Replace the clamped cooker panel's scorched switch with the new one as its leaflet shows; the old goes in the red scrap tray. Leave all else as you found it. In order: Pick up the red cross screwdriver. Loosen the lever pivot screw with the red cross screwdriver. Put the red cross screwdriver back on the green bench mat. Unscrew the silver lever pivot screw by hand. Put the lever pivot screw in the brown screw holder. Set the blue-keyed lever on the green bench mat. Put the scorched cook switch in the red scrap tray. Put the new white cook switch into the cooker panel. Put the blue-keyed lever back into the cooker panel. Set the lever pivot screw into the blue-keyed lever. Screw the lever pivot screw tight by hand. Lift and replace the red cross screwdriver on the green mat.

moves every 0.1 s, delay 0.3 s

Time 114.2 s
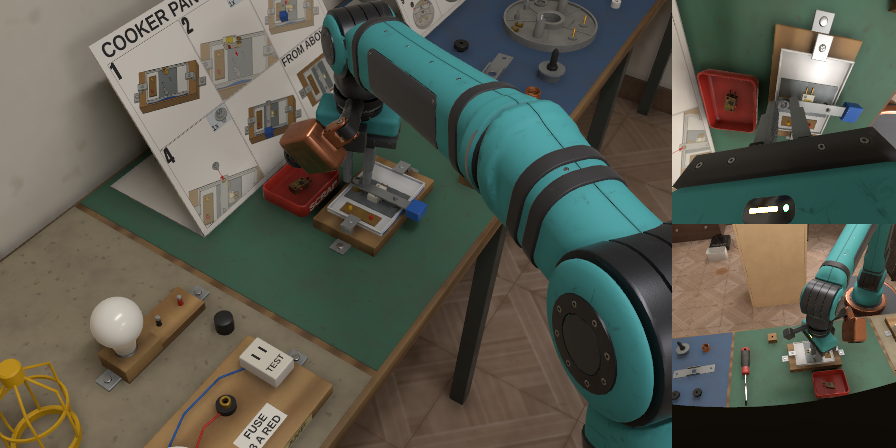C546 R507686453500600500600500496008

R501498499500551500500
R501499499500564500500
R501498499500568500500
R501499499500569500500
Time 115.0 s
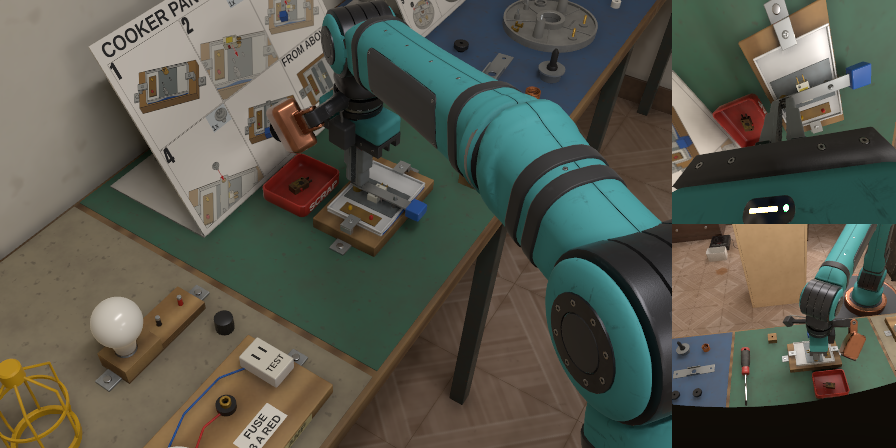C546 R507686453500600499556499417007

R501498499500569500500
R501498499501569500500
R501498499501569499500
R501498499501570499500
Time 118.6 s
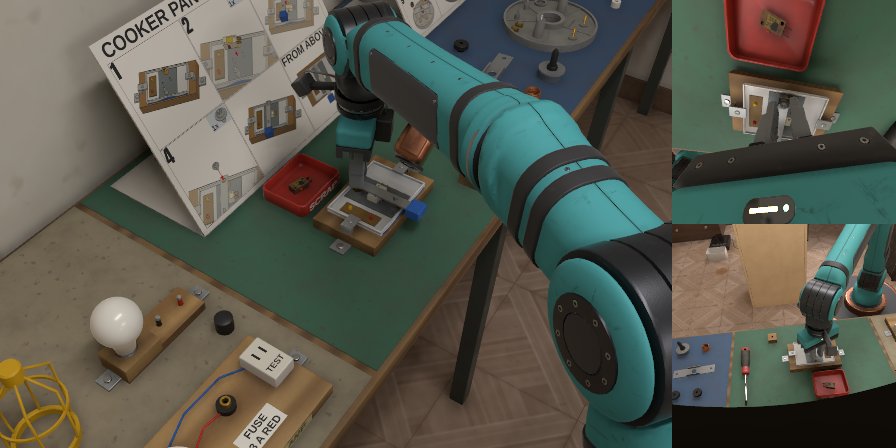C546 R507686453499600500499500600017

R501498499501431500500
R501498498501431500500
R500498499501430500500
R501498499501430500500
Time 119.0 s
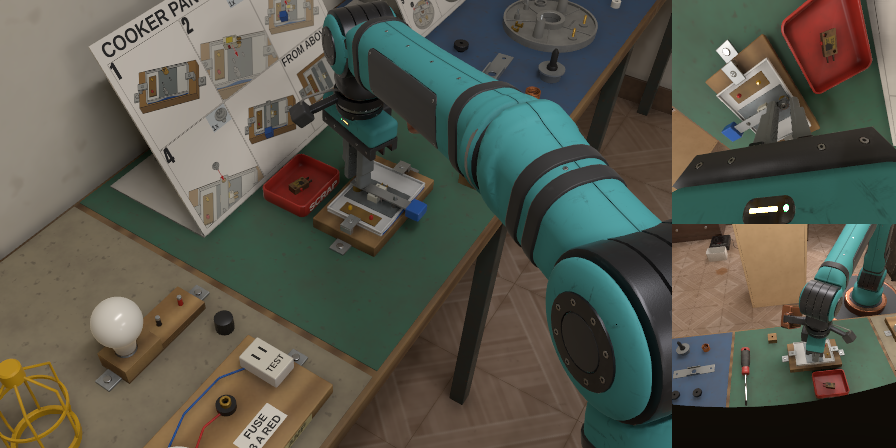C546 R507686453500600500427500568017

R501498499501430500500
R501498499500431500500
R500499499500431500500
R500499499500431500500
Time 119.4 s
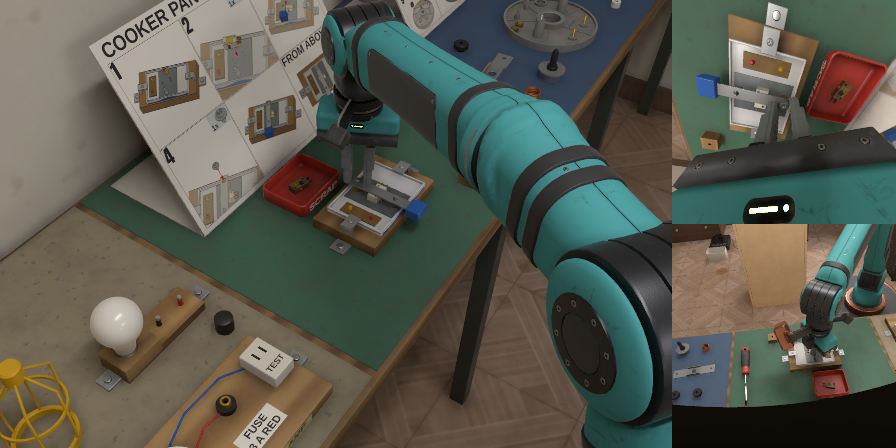C546 R507686453500600500400500493017

R501498499500430501500
R501498499500430501500
R501498499500430501500
R501499499500431500500
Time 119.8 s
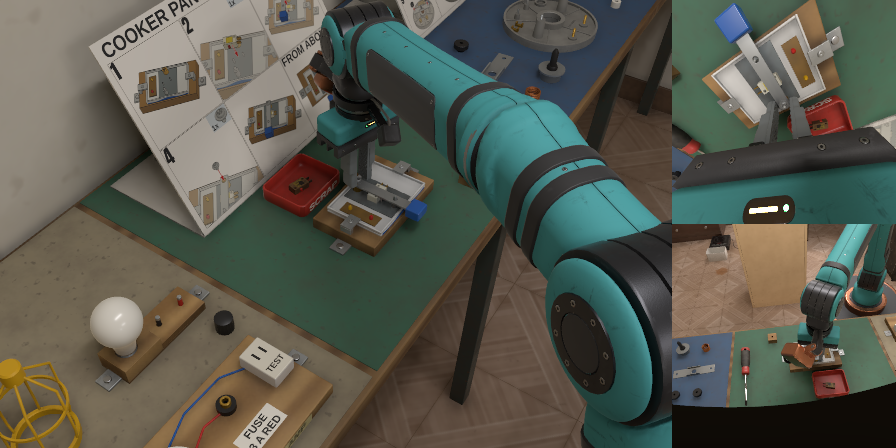C546 R507686453500600500437500423017

R501498499500431500500
R501498499500430500500
R500498499500430500500
R500498499500430500500
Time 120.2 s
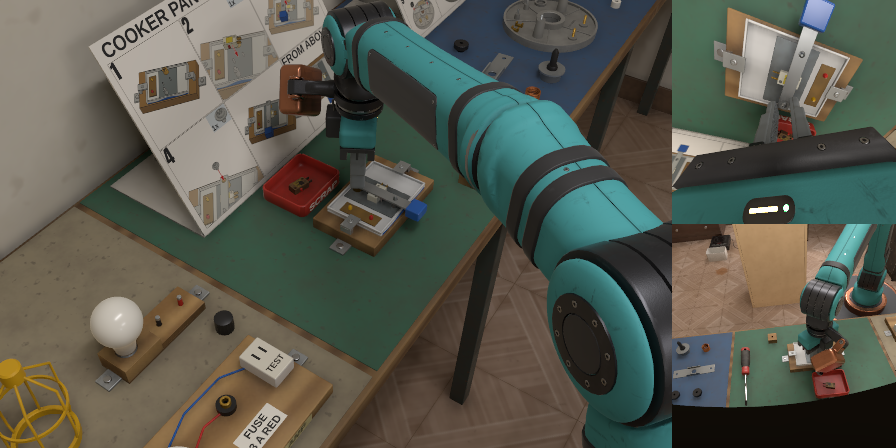C546 R507686453500600500513500401017

R500499499500431500500
R501499499500431500500
R501499499500431500500
R501498499500441500483
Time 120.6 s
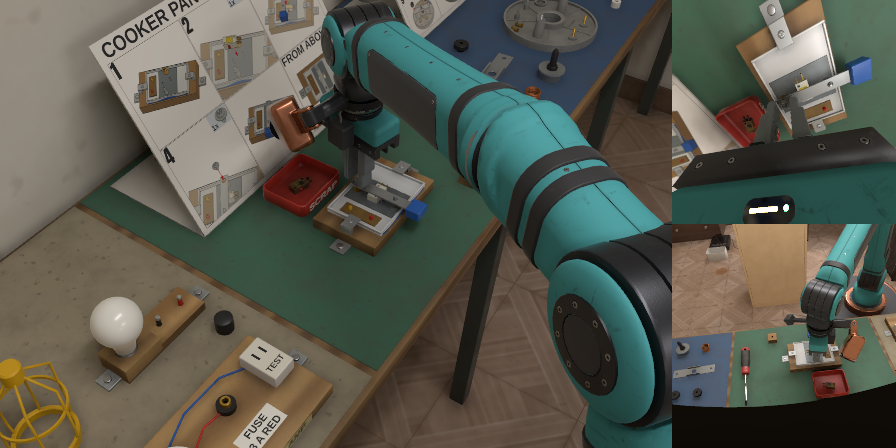C546 R507686453500600500581500442017

R501498499500462500500
R501498499499493500500
R501498499499526500500
R501498499500551500500
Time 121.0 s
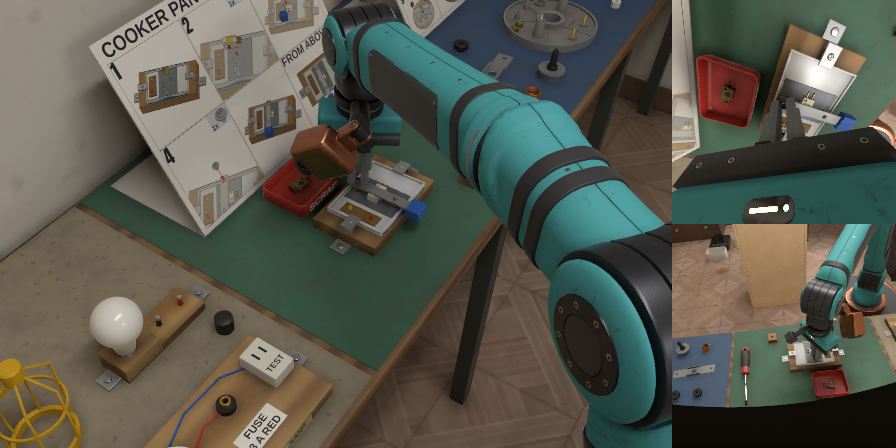C546 R507686453499600500600500507007

R501498499500564500500
R501498499500568500500
R501498499500569500500
R501498499500570500500
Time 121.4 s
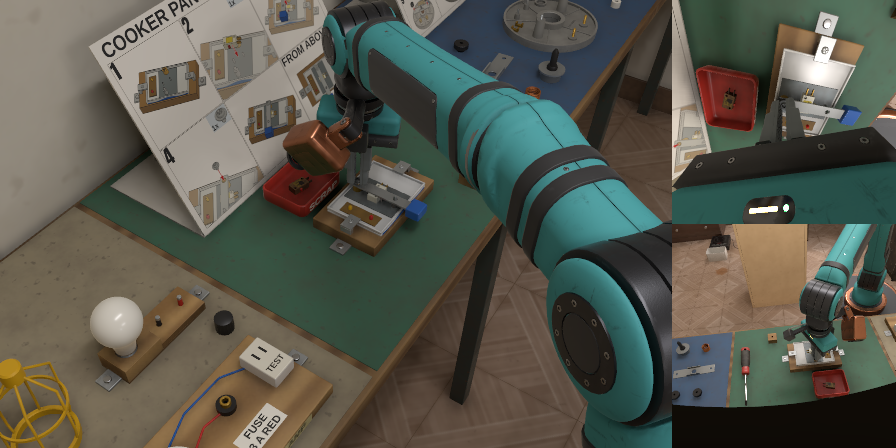C546 R507686453500600500593500464007

R501498499501570500500
R501498499501570500500
R501498499500570500500
R501498499500569500500
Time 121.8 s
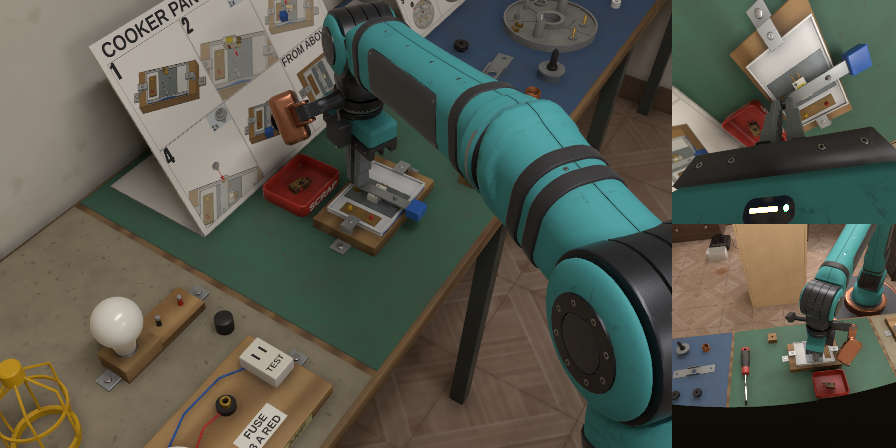C546 R507686453500600500538500408007

R501498499500569500500
R501498499500569499500
R501498499500570499500
R501498499500570499500
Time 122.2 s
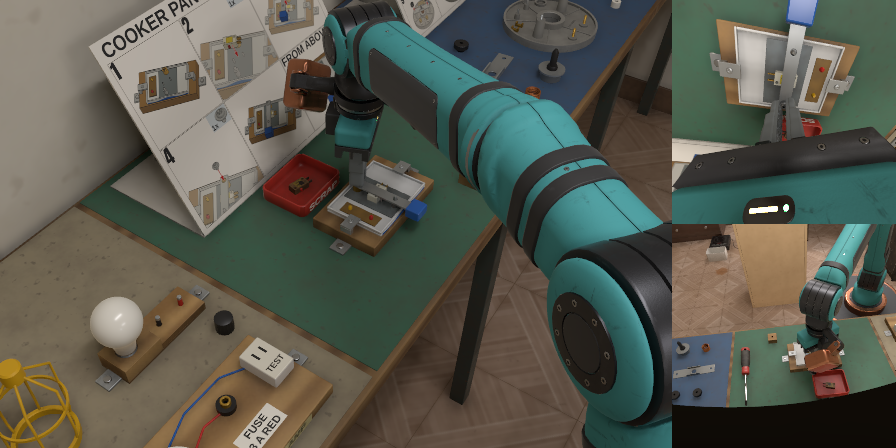C546 R507686453499600500459499409007

R501498499500570500500
R501498499500570500500
R501498499500569500500
R501498499500569499500
